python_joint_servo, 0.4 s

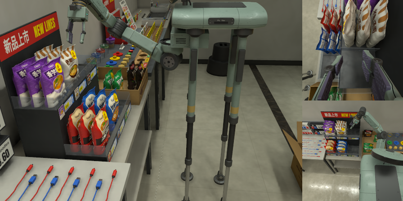R joints 13 114 -51 73 -68 102 -14, 652 325 1220, 4 50 -86, 100 1 5, 46. Torso joints 601. Base. Camera 122 1597 1568, 13 -88 -46, -99 -13 -3
arm.servo_j([0.223, 1.989, -0.896, 1.278, -1.179, 1.773, -0.237])
arm.gripper.move(0.046)
torso.move(0.601)
base.move(0.000, 0.000, 0.000)

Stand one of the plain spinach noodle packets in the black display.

arm.servo_j([0.437, 1.849, -0.847, 1.446, -1.155, 1.792, -0.305])
